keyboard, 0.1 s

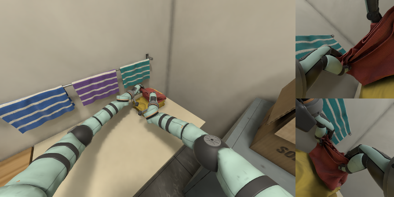R 14 431 536, 10 64 76, 8 -77 64, 4, tips 13 32 104, 18 48 105, 4 48 106. L -67 430 631, 39 65 65, -33 76 -55, 3, tips 16 -33 103, 18 -50 106, 3 -48 105. Base. Head 14 26. Camera 1282, -4 63 77, 100 6 0

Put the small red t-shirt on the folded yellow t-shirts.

R> a1 f2 s1 x4 L> a1 f1 s1 x3
